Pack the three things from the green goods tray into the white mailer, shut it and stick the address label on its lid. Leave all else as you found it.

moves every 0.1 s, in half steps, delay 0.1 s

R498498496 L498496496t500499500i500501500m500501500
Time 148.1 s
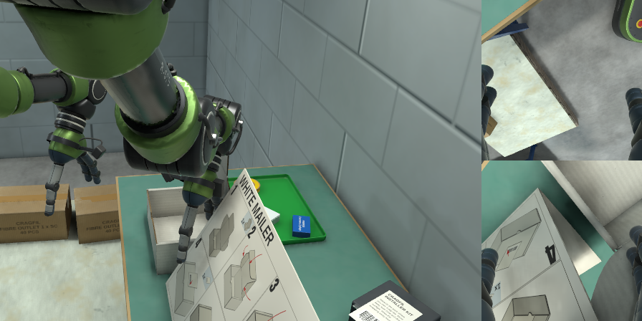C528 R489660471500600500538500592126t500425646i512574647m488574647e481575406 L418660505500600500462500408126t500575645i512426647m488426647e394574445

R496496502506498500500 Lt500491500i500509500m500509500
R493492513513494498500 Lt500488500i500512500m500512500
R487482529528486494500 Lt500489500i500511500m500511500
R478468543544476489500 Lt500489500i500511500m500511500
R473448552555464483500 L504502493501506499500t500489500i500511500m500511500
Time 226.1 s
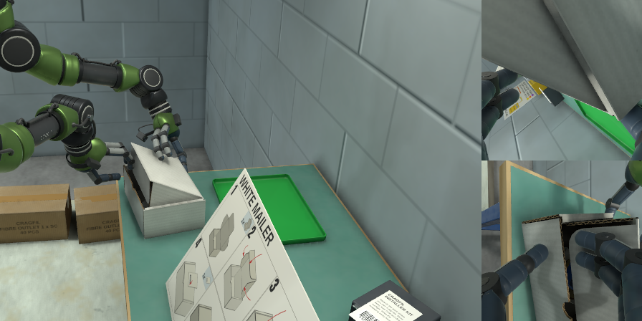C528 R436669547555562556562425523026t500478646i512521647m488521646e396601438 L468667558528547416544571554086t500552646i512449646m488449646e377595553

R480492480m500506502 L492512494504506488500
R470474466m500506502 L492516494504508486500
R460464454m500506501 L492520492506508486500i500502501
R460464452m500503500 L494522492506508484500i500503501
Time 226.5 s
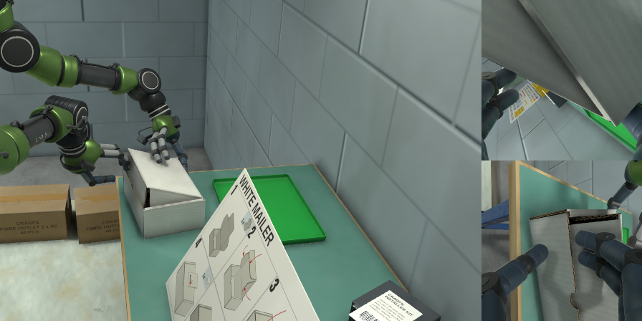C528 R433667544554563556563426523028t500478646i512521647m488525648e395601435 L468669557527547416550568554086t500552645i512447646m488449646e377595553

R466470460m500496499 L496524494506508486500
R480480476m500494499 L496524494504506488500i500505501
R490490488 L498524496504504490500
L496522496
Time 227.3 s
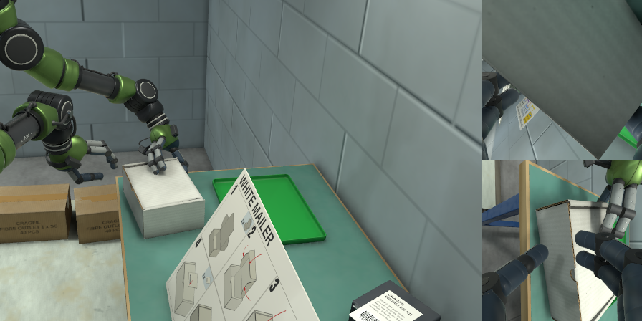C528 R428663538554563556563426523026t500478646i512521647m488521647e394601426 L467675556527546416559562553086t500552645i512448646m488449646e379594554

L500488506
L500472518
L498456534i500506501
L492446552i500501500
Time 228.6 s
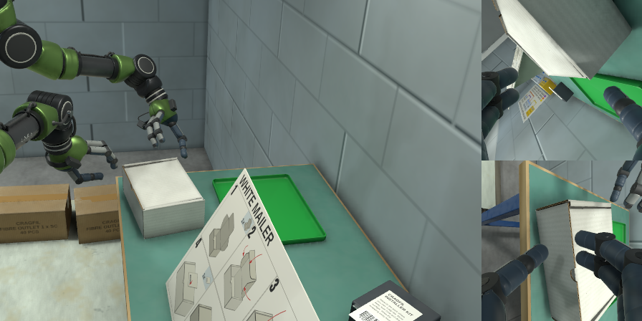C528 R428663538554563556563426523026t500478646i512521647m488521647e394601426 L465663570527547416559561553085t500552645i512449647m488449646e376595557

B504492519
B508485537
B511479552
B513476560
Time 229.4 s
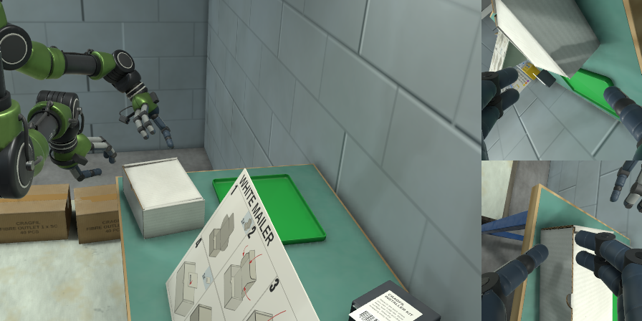C528 R426663543541563566557426535026t500478646i512521647m488521647e415601428 L455663583544547424546561565085t500552645i512449647m488449646e371595552

hold
hold
hold
hold
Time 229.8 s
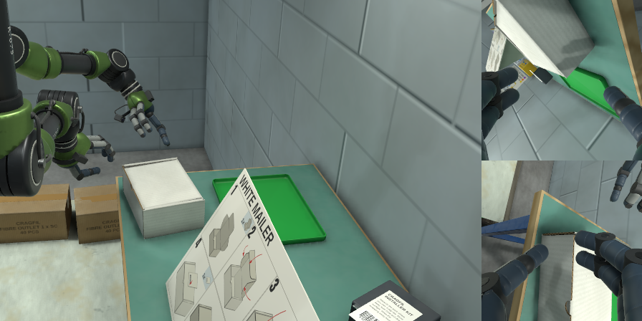C528 R424663545540563567556426537026t500478646i512521647m488521647e417601429 L452663585546547425545561566085t500552645i512449647m488449646e370595551

hold
R523494489496502501500t500494500i500505500m500505500
R548486481491504504500t500486500i500514500m500514500
R587476466484506506500t500485500i500515500m500516500
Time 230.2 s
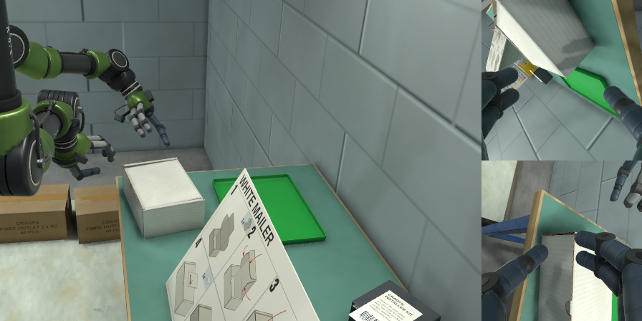C528 R425663545540563567556426537028t500477646i512522647m488522647e417601429 L453663585546547425545561566085t500552645i512449647m488449646e370595552

R621470453477508509500
R644468443475508510500
R657470440472508512500t500498500
R662478437472506512500
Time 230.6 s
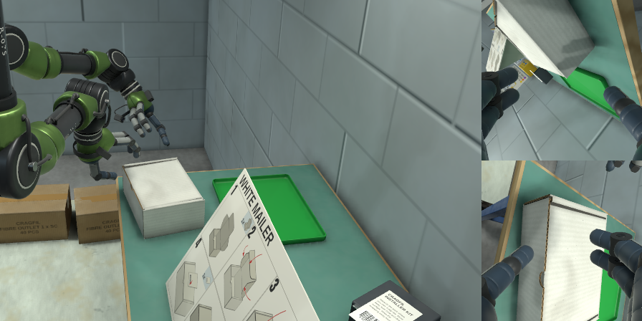C528 R442659539539571558560433543057t500462646i512536647m488537647e415601429 L452663585546547425545561566085t500552645i512449647m488449646e370595551

R666484438473506510500i500501500
R666492436473506508500
R666498436473506508500
R665504433473506508500
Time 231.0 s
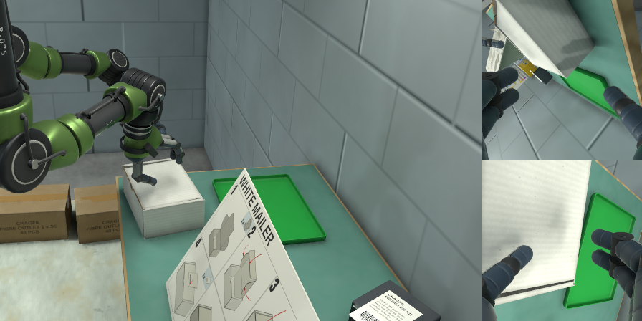C528 R468657529535581546565443550058t500462646i512537647m488538647e417601437 L453663585546547425545561566085t500552645i512449647m488449646e370595551

R664508429475506508500
R661510424478506507500
R658510417480506507500
R652510408482506506500
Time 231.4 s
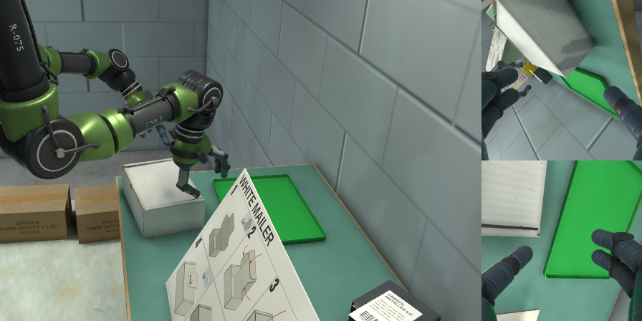C528 R494658518532588534569454555058t500462646i512537646m488538647e427600448 L453663585546547425545561566085t500552645i512449647m488449646e370595551

R646510400484504506500
R637510387488504505500
R630510380493502504500
R619508368500502502500
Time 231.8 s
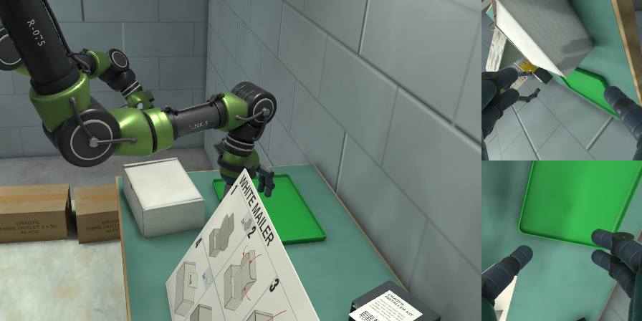C528 R518660503529592526572461557058t500462646i512537646m488538647e442596453 L453663585546547425545561566085t500552645i512449647m488449646e370595551

R608508360502502500500
R596506351505502497500
R586506344508504494500
R574504339509504490500
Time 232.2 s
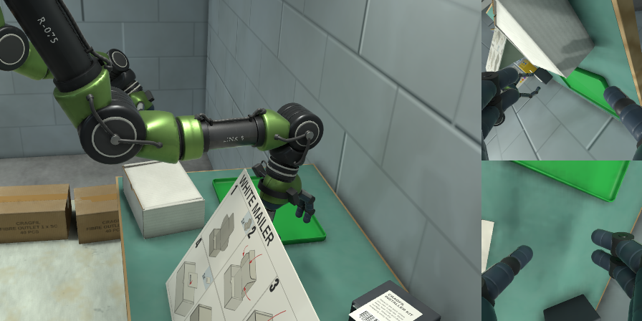C528 R537662482528592526573462556058t500462646i512537646m488538647e453593449 L453663585546547425545561566085t500552645i512449647m488449646e370595551

R569502336510504486500
R563502334509502482500
R559502333510502478500
R559502335510502476500
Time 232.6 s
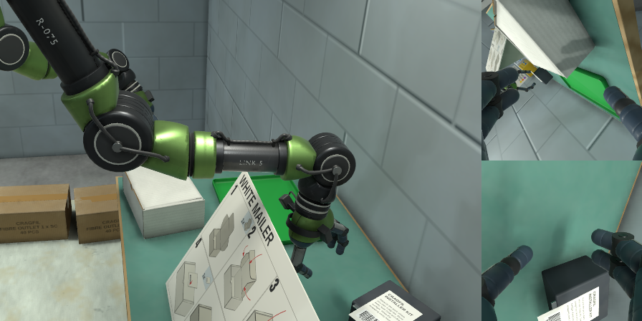C528 R550663457534589531572454553058t500462646i512537646m488538647e458591441 L453663585546547425545561566085t500552645i512449647m488449646e370595551

R557500341510504476500
R549500366510504478500
R538500396506502483500
R522500437503502488500
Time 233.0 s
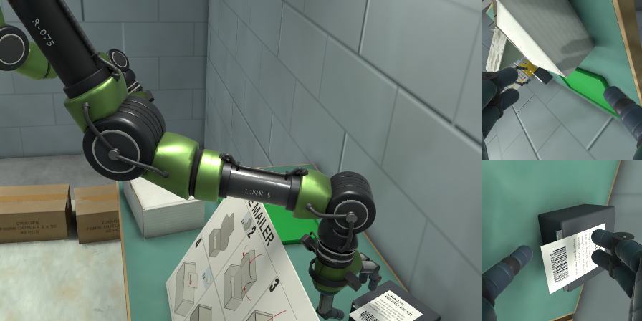C528 R560663431545582536566442548058t500462646i512537646m488538647e463589431 L453663585546547425545561566085t500552645i512449647m488449646e370595551

hold
hold
hold
hold
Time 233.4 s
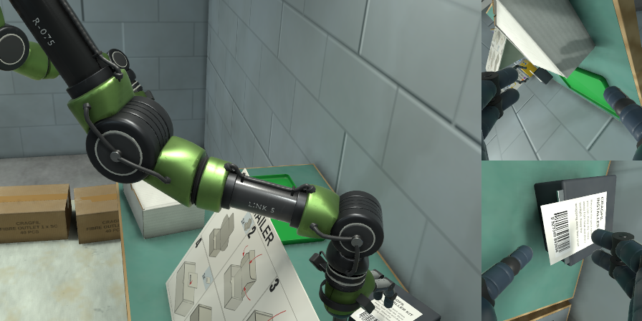C528 R563663424549579537563438547058t500462646i512537646m488538647e465587427 L453663585546547425545561566085t500552645i512449647m488449646e370595551

hold
R498498500
R498500500t500504500i500496500m500496500 Lt500495500i500504500m500505500
R497514503t500505500i500495500m500495500 Lt500494500i500505500m500506500
R496528507t500505500i500495500m500495500 Lt500494500
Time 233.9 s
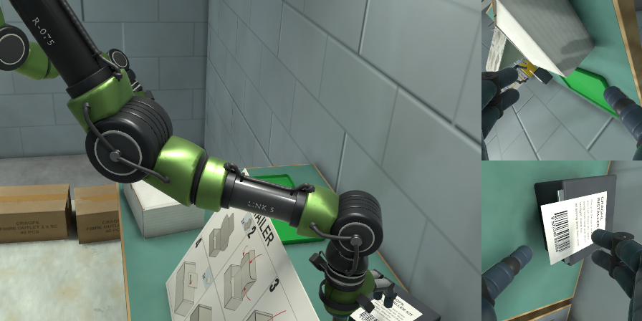C528 R563663424549579537563438547057t500462646i512537647m488537647e464587427 L453663585546547425545561566084t500551645i512450647m488450646e370595551

R496536509t500505500i500495500m500495500 Lt500494500i500505500m500505500
R500534508t500505500i500495500m500494500 Lt500495500i500505500m500505500
R502526507t500505500i500495500m500494500 Lt500495500i500505500m500505500
R506518508t500506500i500495500m500494500 Lt500495500i500505500m500505500
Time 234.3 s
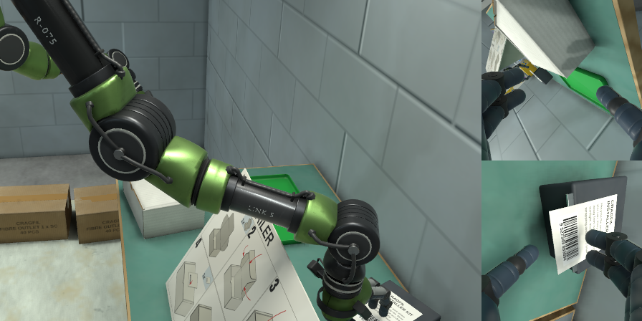C528 R563668425549579537563438547045t500469646i512531647m488531647e466586428 L453663585546547425545561566070t500543645i512456647m488457646e370595551

R512510511t500506500i500495500m500494500 Lt500495500i500505500m500505500
R519504515t500506500i500495500m500494500 Lt500495500i500505500m500505500
R520500517t500506500i500495500m500494500 Lt500495500i500505500m500505500
R519498515t500506500i500495500m500494500 Lt500495500i500505500m500505500
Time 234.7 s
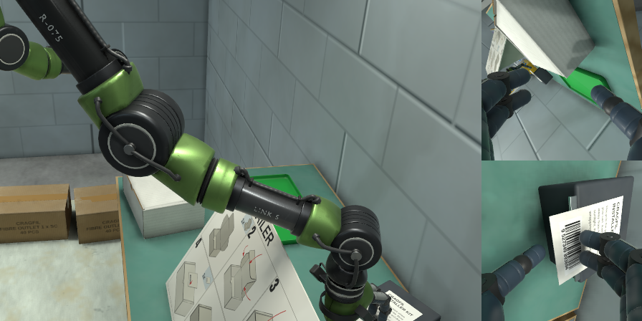C528 R565671426549579537563438547032t500476646i512525647m488524647e470584428 L453663585546547425545561566059t500538645i512462647m488462646e370595551

R512494511t500506500i500495500m500494500 Lt500495500i500505500m500505500
Rt500506500i500495500m500494500 Lt500495500i500505500m500505500
R498490501t500506500i500495500m500499500 Lt500495500i500505500m500505500
R496488499t500506500i500495500 Lt500495500i500505500m500505500
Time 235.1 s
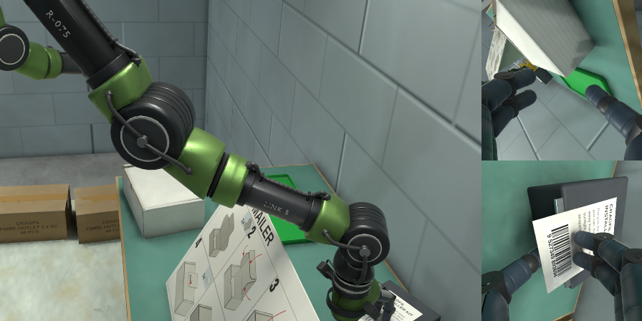C528 R568671428549579537563438547018t500483646i512519647m488517647e473582428 L453663585546547425545561566047t500532645i512467647m488468646e370595551

R494486499t500506500i500495500 Lt500495500i500505500m500505500
R495484497t500506500i500495500 Lt500495500i500505500m500505500
R493482496t500506500i500495500 Lt500495500i500505500m500505500
R493480496t500500499i500495500 Lt500495500i500505500m500505500
